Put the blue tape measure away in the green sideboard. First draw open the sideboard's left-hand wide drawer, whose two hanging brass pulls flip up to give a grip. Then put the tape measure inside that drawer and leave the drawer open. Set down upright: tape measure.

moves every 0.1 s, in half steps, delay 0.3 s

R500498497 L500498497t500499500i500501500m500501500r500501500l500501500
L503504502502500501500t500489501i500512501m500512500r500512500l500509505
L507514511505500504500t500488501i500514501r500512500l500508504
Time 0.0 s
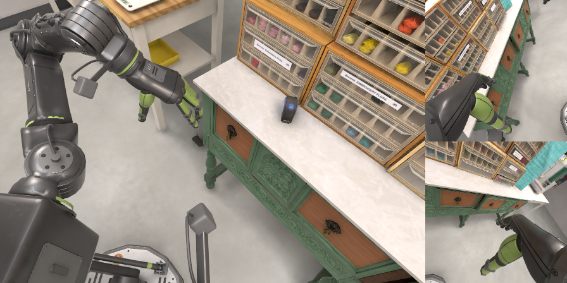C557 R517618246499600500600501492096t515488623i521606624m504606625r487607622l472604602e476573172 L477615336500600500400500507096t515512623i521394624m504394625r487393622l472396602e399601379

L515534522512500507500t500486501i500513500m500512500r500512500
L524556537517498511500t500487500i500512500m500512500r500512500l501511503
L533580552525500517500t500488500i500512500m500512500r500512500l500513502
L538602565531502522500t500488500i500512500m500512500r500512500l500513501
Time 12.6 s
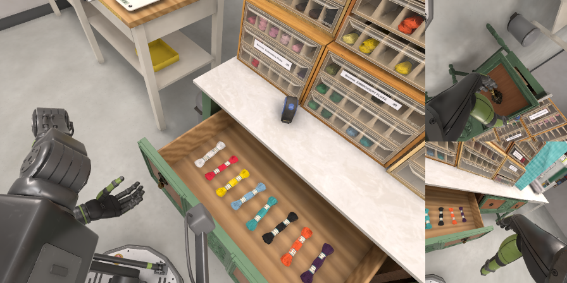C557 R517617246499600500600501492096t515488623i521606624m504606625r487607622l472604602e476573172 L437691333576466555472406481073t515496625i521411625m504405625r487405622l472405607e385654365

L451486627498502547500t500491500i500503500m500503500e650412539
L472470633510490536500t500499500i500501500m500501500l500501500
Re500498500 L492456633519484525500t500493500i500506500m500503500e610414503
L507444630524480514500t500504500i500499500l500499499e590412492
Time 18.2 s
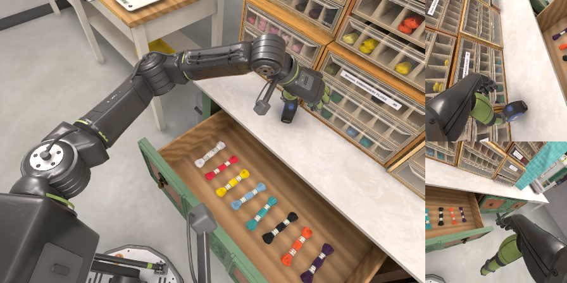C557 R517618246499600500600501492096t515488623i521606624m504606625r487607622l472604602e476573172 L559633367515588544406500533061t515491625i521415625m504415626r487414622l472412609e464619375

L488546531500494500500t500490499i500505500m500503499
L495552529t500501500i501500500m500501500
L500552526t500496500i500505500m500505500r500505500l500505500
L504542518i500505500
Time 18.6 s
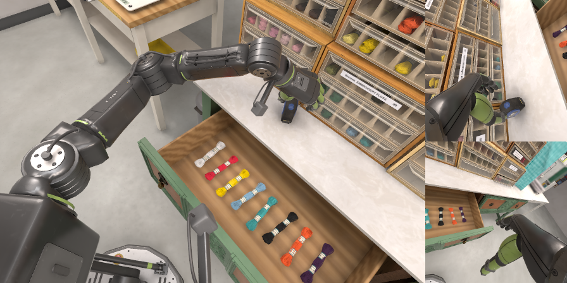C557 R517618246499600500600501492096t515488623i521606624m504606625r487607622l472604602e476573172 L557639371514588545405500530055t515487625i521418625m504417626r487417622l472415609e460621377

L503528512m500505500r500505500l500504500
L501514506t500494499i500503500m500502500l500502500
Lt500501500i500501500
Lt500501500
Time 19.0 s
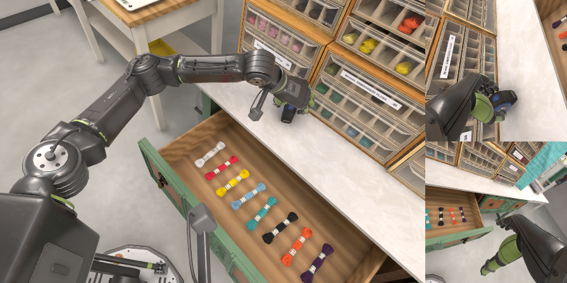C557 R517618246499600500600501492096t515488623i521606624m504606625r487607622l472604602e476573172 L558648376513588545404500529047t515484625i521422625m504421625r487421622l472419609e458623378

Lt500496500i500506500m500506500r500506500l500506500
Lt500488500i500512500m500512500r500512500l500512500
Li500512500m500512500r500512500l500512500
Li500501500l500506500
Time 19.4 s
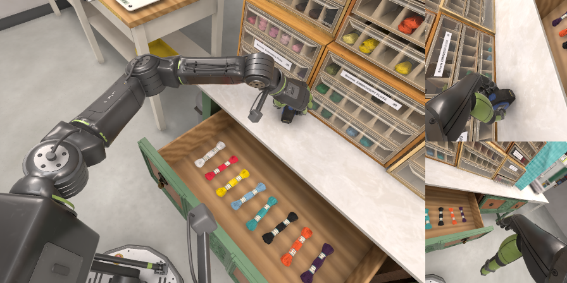C557 R517618246499600500600501492096t515488623i521606624m504606625r487607622l472604602e476573172 L558651377513588545404500529041t515481624i521426625m504424625r487424622l472423609e457623379

Lt501488497i500505498m500500499r500502499
Lt503473490i500512495m500503497r500504499
Lt504464484i499519493m500507496r501506498
Lt503467485i499520493m500509496r501506498
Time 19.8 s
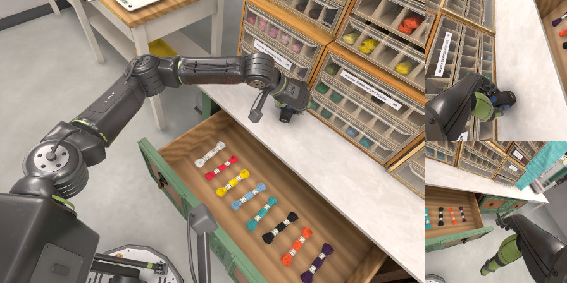C557 R517618246499600500600501492096t515488623i521606624m504606625r487607622l472604602e476573172 L558650377513588545404500529028t515475625i521432626m504432626r487433622l472433609e457623379

Lt502466486i499524493m501512496l501503500
hold
hold
L497482498
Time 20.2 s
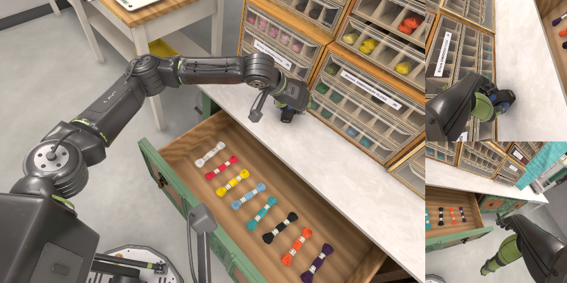C557 R517618246499600500600501492096t515488623i521606624m504606625r487607622l472604602e476573172 L558651377513588545404500529025t517472623i520431625m504432625r487433622l472434609e457623379

L495468493500504500500
L479460475501522498500
L459460452501540498500
L444472438500556500500t500466485i500523492
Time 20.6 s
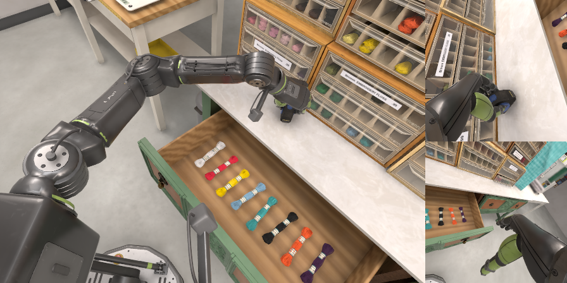C557 R517618246499600500600501492096t515488623i521606624m504606625r487607622l472604602e476573172 L558648377514589544405500530025t517472624i520431626m504432625r487433622l473436609e458623378

L438486430500564500500
L436494429500568500500
L436494429500568500500
L439494429500568500500
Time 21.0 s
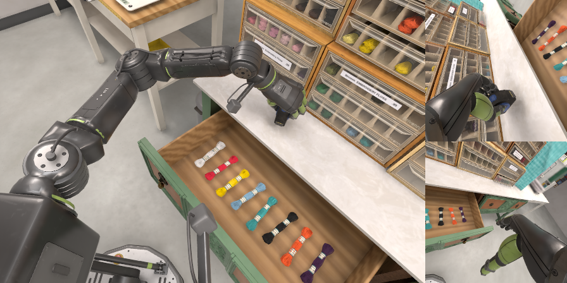C557 R517618246499600500600501492096t515488623i521606624m504606625r487607622l472604602e476573172 L548643365530588536423500563025t517473624i521432626m504432625r488433622l473436609e448621382

L437494428499568502500
L439494429499568502500
L439494429500570500500
L439496429500570500500t499466485
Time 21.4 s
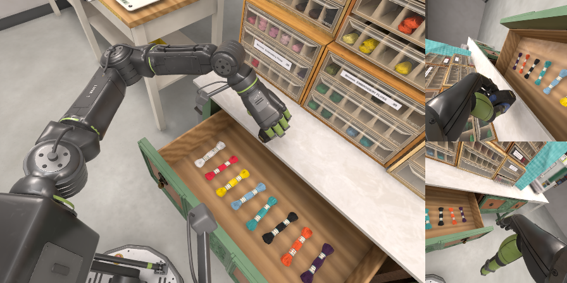C557 R517618246499600500600501492096t515488623i521606624m504606625r487607622l472604602e476573172 L536643349543588518463500593025t517473624i521432626m504432625r488433622l473436609e441619384

L442498429499568502500
L443506430499568502500
L446520432500568500500
L453550443500564500500e527510495
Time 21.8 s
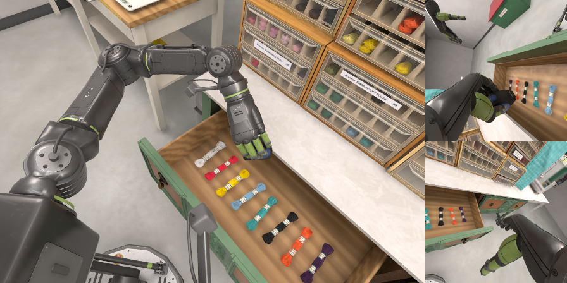C557 R517618246499600500600501492096t515488623i521606624m504606625r487607622l472604602e476573172 L524642334547588494513500599026t516473624i521432626m504432625r488433622l473436609e441619384

L465580457499556502500e525512494
L479600475499542502500
L492612491500530500500
L496614499500518500500
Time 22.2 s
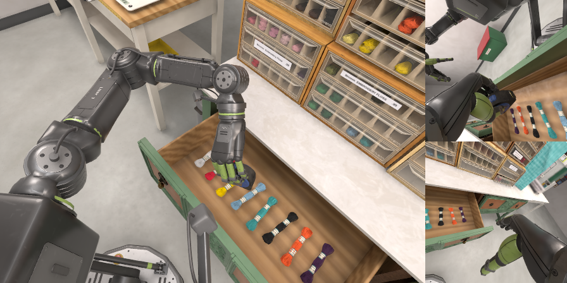C557 R517618246499600500600501492096t515488623i521606624m504606625r487607622l472604602e476573172 L515651322540588476552500585026t516473624i521432626m504432625r488433622l473436609e446621383

L496612499500512500500
L496608499
L497608498501502498500
L498608499
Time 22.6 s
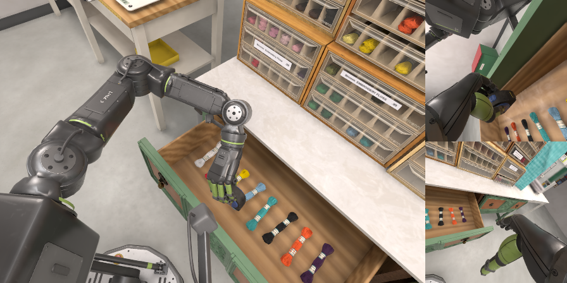C557 R517618246499600500600501492096t515488623i521606624m504606625r487607622l472604602e476573172 L513678320533588467569501573026t516473624i521432626m504432625r488433622l473436609e450627381

L498602499e516526490
L497586500
L498566499
L496548499
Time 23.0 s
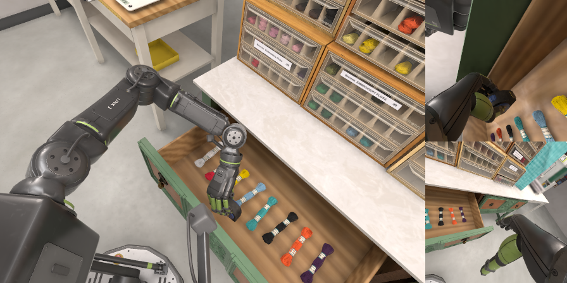C557 R517618246499600500600501492096t515488623i521606624m504606625r487607622l472604602e476573172 L513702320533588467569501572026t516473624i521432626m504432625r488433622l473436609e453634379

L497532498
L498520499
L497514498
L498510499
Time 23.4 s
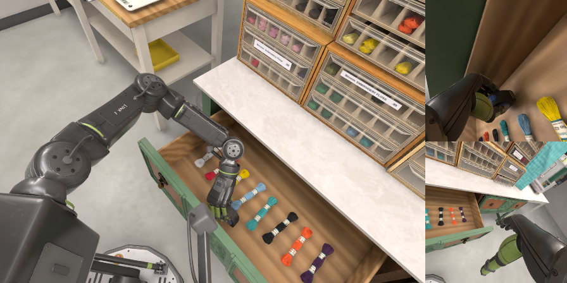C557 R517618246499600500600501492096t515488623i521606624m504606625r487607622l472604602e476573172 L513714320534588467569500572026t516473624i521432626m504432625r488433622l473436609e455639377

L498506499
L497504500
hold
hold
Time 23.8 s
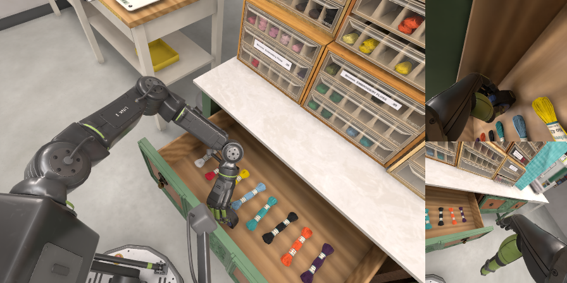C557 R517618246499600500600501492096t515488623i521606624m504606625r487607622l472604602e476573172 L513717320534588467569500572026t515473624i521432626m504432625r488433622l473436609e456640376

L498496499500500500500
hold
L498498499
hold
hold
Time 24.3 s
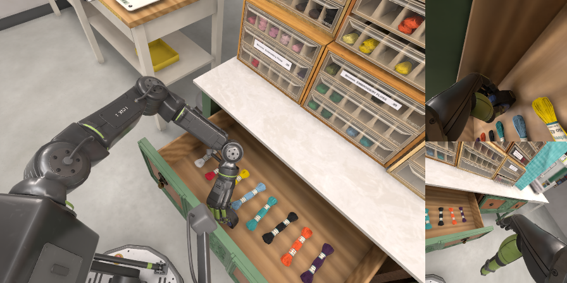C557 R517618246499600500600501492096t515488623i521606624m504606625r487607622l472604602e476573172 L513717320534588467569500572026t515473624i521432626m504432625r487433622l473436609e456640376

L498496499
hold
hold
hold
Lt499472490i500518495m500508498r500504499
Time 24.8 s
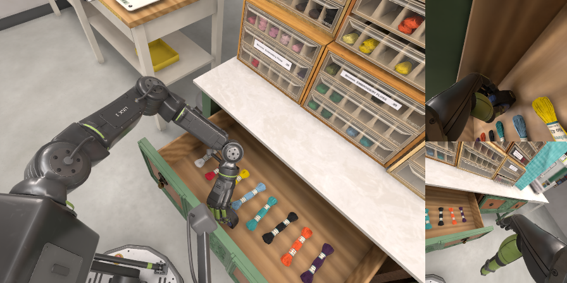C557 R517618246499600500600501492096t515488623i521606624m504606625r487607622l472604602e476573172 L513717320534588467569500572026t515473624i521432626m504432625r487433622l473436609e456640376

Lt499489497i500507498m500503499r500502500
Lt500501500i500499500m500499500r500499500l500499500
L498498499t500503500i499497500m500497500r500497500l500497500
Lt500504500i500495500m500495500r500495500l500494500
Lt500508500i500491500m500492500r500492500l500488500
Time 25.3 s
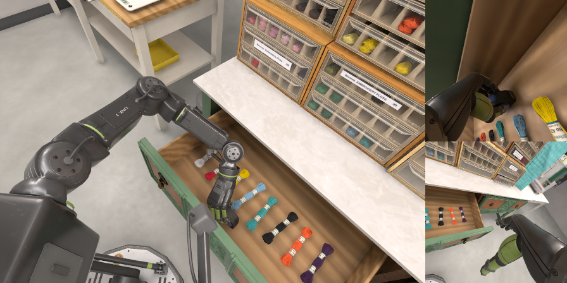C557 R517618246499600500600501492096t515488623i521606624m504606625r487607622l472604602e476573172 L513717320534588467569500572028t515475624i521432626m504432625r487432622l473436609e456640376

Lt500507500i500495500m500495500r500494500l500489500
Lt500503500m500498500
Lt500504500i500497500m500497500r500496500l500494500
L497488500t500504500i500496500m500496500r500495500l500494500
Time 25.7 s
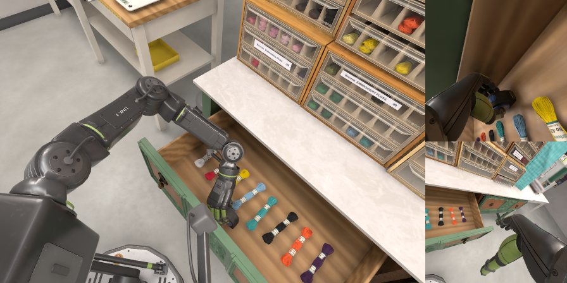C557 R517618246499600500600501492096t515488623i521606624m504606625r487607622l472604602e476573172 L513717320534588467569500572043t515482624i521424626m504424625r487425622l473425609e456640376

L496476499m500496500
L498458499
L498438499
L500416500
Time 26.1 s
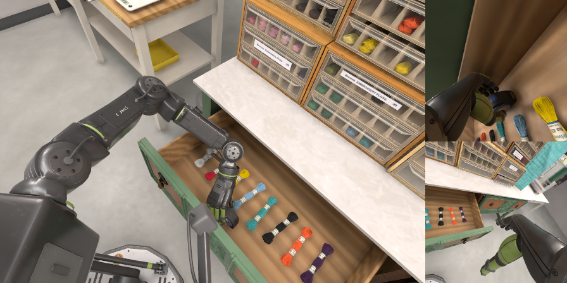C557 R517618246499600500600501492096t515488623i521606624m504606625r487607622l472604602e476573172 L513715320534588467569500572049t515486624i521421626m504421626r487420622l473418609e456640376

L498400499
L500388497
L500380497
L500376500
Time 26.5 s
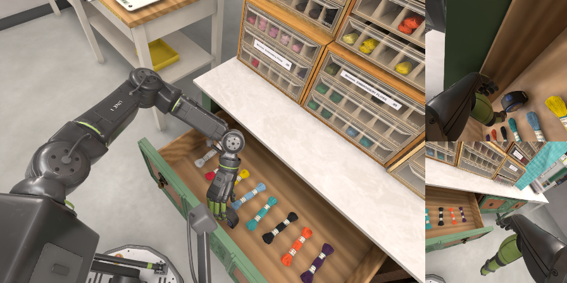C557 R517618246499600500600501492096t515488623i521606624m504606625r487607622l472604602e476573172 L513701320534588467569500572051t515486624i521420626m504420626r487419622l473417609e453635379

L500376500
L498386499
L500398497e507476501
L500426497e510484497
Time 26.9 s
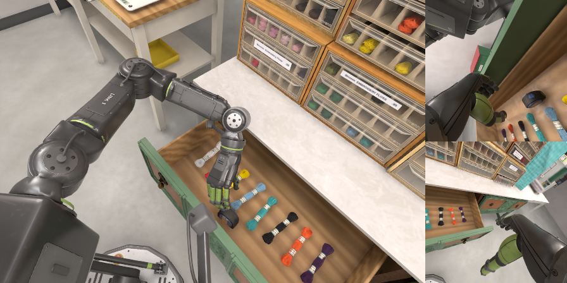C557 R517618246499600500600501492096t515488623i521606624m504606625r487607622l472604602e476573172 L513676320534588467569500572052t515487624i521420626m504420626r487419622l473417609e450628381

L500452497
L497478498
L498490499
hold
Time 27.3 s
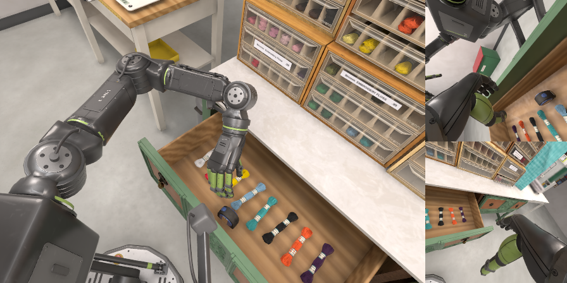C557 R517618246499600500600501492096t515488623i521606624m504606625r487607622l472604602e476573172 L513656320534588467569500572052t515487624i521420626m504420626r487419622l473417609e451624381

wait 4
L500500497
hold
hold
hold
